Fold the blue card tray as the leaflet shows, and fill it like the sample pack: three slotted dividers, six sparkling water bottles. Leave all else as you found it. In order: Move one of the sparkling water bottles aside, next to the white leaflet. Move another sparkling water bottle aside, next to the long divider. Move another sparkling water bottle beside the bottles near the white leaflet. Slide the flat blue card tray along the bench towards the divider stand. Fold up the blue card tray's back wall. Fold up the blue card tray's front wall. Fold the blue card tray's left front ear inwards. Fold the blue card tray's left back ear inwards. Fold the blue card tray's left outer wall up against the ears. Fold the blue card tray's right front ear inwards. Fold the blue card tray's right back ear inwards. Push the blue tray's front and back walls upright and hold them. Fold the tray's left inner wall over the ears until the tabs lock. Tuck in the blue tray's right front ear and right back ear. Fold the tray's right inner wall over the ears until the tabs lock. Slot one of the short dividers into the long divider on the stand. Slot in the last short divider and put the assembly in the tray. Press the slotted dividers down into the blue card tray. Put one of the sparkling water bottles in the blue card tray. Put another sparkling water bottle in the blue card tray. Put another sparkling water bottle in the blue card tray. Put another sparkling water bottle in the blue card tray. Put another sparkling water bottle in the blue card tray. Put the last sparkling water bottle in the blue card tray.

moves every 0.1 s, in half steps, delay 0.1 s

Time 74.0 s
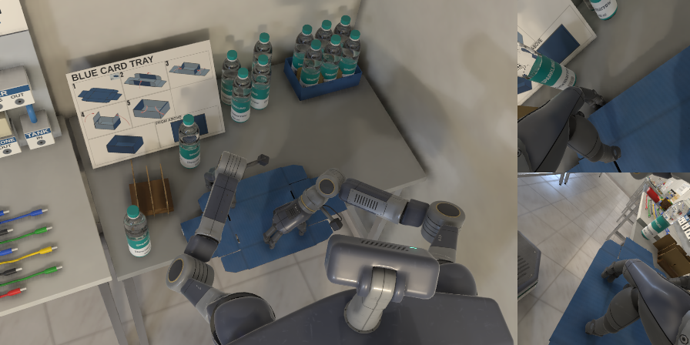C557 R545910455500600500407500463081t515499625i524595625m507595625r490540566l479539560e637851434 L503906486511596473535471411073t515497624i524409626m507409625r490460566l479460560e480866404

R493478517 L509492474480500492500
R487480534 L505496487
R482486547e462482522 L501498494
R480492551
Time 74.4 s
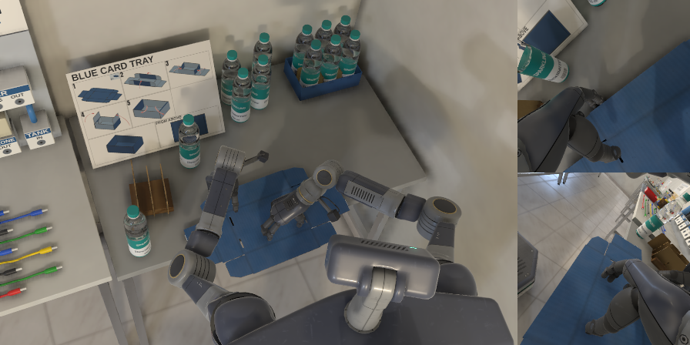C557 R543907461500600500407500463081t515499625i524595625m507595625r490540566l479539560e634849436 L505905482515591462534459415073t515497624i524409625m507409625r490460566l479460560e481864406

R480498548
R485512535
R492522523
R497526510
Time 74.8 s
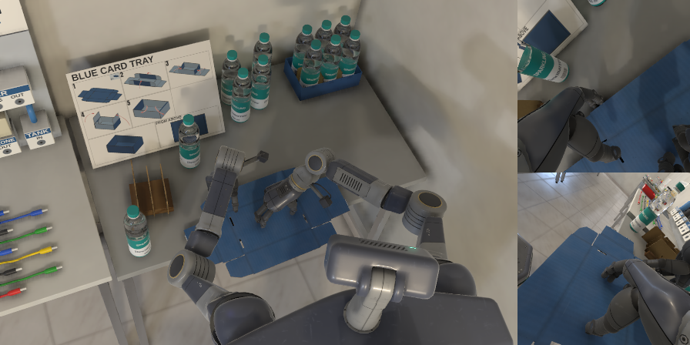C557 R539908470500600499407500463081t515499625i524595625m507595625r490540566l479539560e625847439 L505905482515591462534460415073t515497624i524409625m507409625r490460566l479460560e481864406

R501526504502500499500 L500494500
Rm498501501 L499482506i500503500
R504522502t500501500 L500470503i499504500
Rm497502501 L506460488i499504500
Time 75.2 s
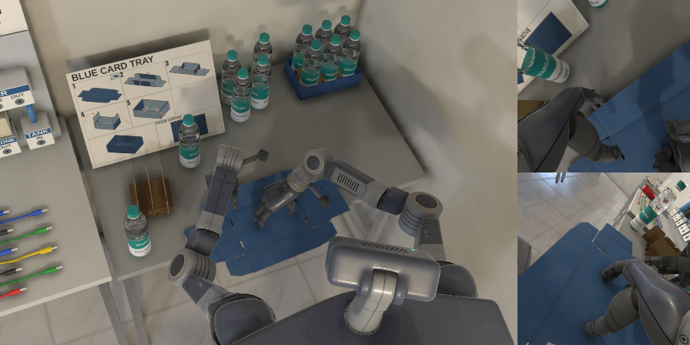C557 R538909471499600500407499462082t515497625i524595625m508594624r490540566l479539560e622848439 L504903482515591462534459415075t515497624i524407625m507408626r490460566l479460560e481863407

L512456472i499504500
Rt499502500m497503502 L514464458i500505500m500503499
Rt499503500m497503502 L519476450
L520488449i500506501m500504500e491516480
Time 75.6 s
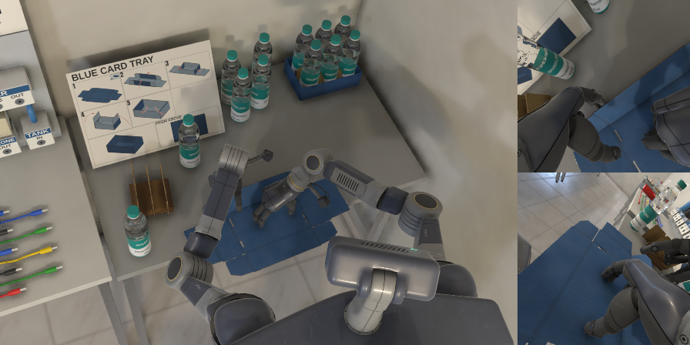C557 R538909471499600500407499462083t516497624i524595625m507595624r490540566l479539560e622848439 L507895476515592463534460415075t515497624i524407625m507407625r490460566l479460560e479864405

Rt498503500 L518496453
Rm498500502 L511502468501500502500m499504500
Rm499499502 L506498484507500503500i499505501
Rt497503500 L501484494517500507500
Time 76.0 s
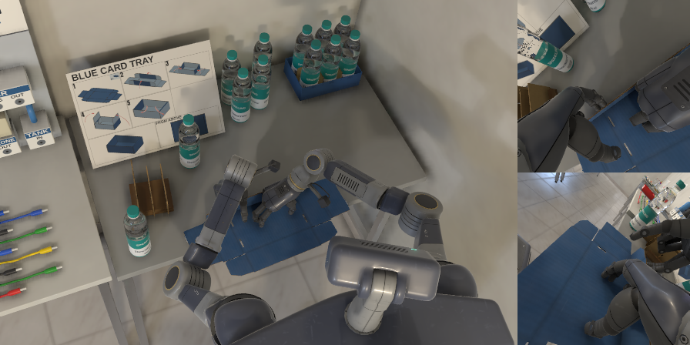C557 R538909471499600500407499463083t516498624i524595625m505597625r490540566l479539560e622849439 L510893468514593466535463414073t515497624i524409625m506409625r490460566l479460560e478868401

Rm499498502 L498474501524500510500i499505500
L500472503524500510500
Rt497504501m499497502 L500480503517500507500i500498500m501499501
Rt497504501 L500490503510500503500i501496500
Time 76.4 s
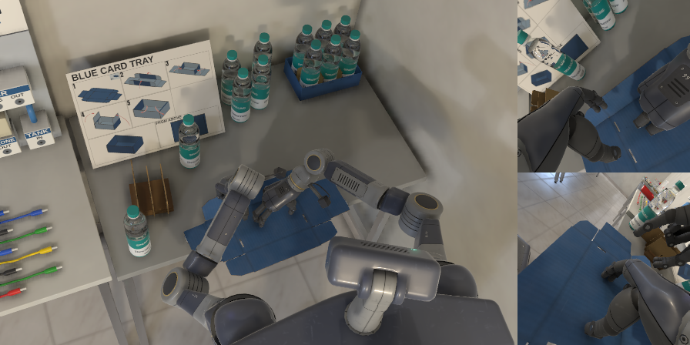C557 R538909471498600500407498463083t516497624i524595625m505597625r490540566l479539560e622849439 L510888468507598482536480409070t515497624i523414626m506412625r490460566l479460560e477870398

Rm500497501 Lm500498500
Rm500497501 Lm500499500
Rt496505500m500496501
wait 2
Rt496506501 L500502503
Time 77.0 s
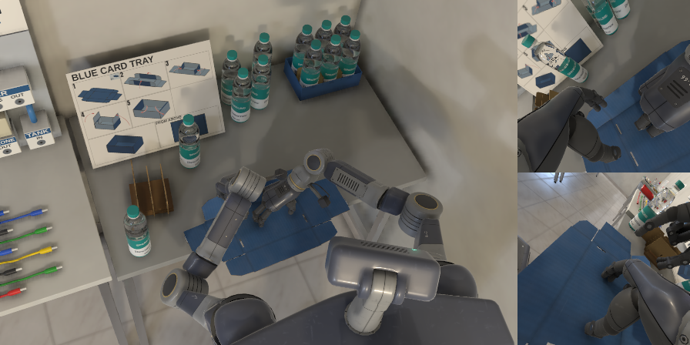C557 R538909471498600500407498463083t515498624i524595625m506597625r490540566l479539560e622849439 L510887469507599484537483409073t515497624i524410626m506409626r490460566l479460560e476870397

Rm500495501
hold
L501500502
Rm500495501
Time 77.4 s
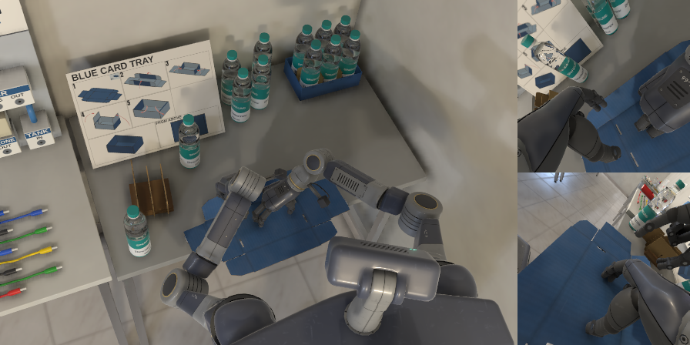C557 R537909471499600500407499463082t514499625i524595625m506596625r490540566l479539560e622849439 L510888469507599484537483409073t515497624i524410626m506409626r490460566l479460560e477870397

hold
Rm500495501 L505502489504500502500
Rt500504500m500494501 L510504473509500506500
L519510450517498507500
Rt501503500 L529514430524498510500e505548435
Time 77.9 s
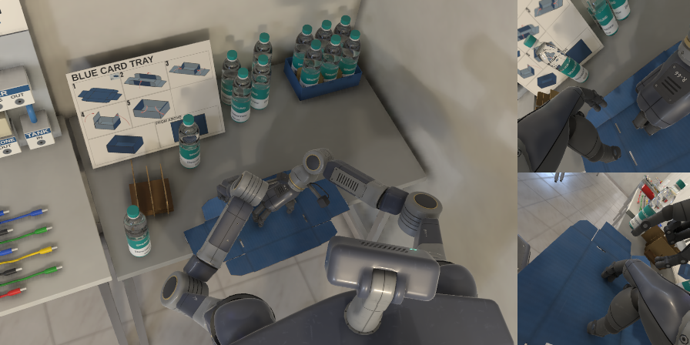C557 R537909471499600500407499463081t512500624i524595625m507596625r490540566l479539560e622848439 L511888467505599487537487408073t515497624i524410626m506409626r490460566l479460560e477873395

Rt502503501 L533516415531498512500e511554419
L536516409532498514500e522556403
L534514420528498512500e529548406
Rt503503500m499494501 L526514440521498509500e535538411
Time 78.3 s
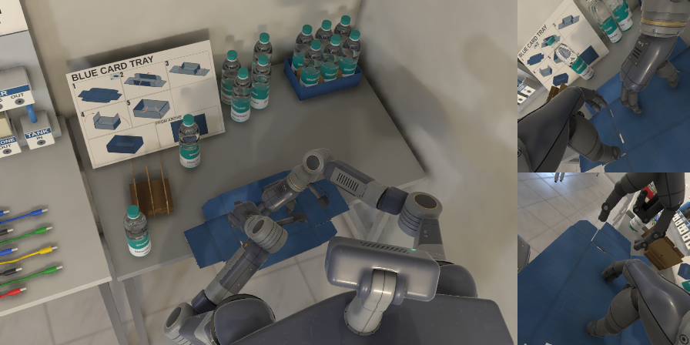C557 R537909471499600500407499463081t512499624i524595625m507596625r490540566l479539560e622848439 L518891450495599510539511408073t515497624i524410626m506409626r490460566l479460560e480885376

L521514453519498509500
Rt504502500 L522512458519500509500e494506450
Rt504502501 L524526461521500509500e449482494
Rt505502501m499493501 L525546465522500511500e440472515
